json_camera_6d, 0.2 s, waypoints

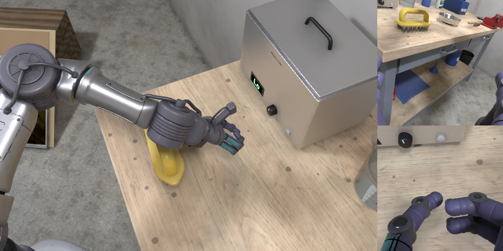R 91 15 692, 69 10 72, 43 75 -51, 1, tips 0 -4 98, 8 9 76, -8 9 76. L -470 -100 775, 87 43 -24, -47 62 -63, 83, tips 0 50 96, 8 -49 97, -8 -49 97. Camera 696, -4 -55 -83
{"right": {"position": [0.091, 0.015, 0.692], "rotation": [0.585, -0.659, -0.473, 0.426, 0.746, -0.512], "gripper": 0.001, "thumb": [0.000, -0.004, 0.098], "index": [0.008, 0.009, 0.076], "middle": [-0.008, 0.009, 0.076]}, "left": {"position": [-0.470, -0.100, 0.775], "rotation": [0.122, -0.660, -0.742, -0.475, 0.617, -0.627], "gripper": 0.083, "thumb": [0.000, 0.050, 0.096], "index": [0.008, -0.049, 0.097], "middle": [-0.008, -0.049, 0.097]}}

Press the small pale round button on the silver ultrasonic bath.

{"right": {"position": [0.091, 0.015, 0.692], "rotation": [0.583, -0.661, -0.473, 0.426, 0.744, -0.514], "gripper": 0.068, "thumb": [0.000, -0.047, 0.098], "index": [0.008, 0.042, 0.098], "middle": [-0.008, 0.042, 0.098]}, "left": {"position": [-0.470, -0.100, 0.775], "rotation": [0.122, -0.660, -0.742, -0.475, 0.617, -0.627], "gripper": 0.083, "thumb": [0.000, 0.050, 0.096], "index": [0.008, -0.049, 0.097], "middle": [-0.008, -0.049, 0.097]}}
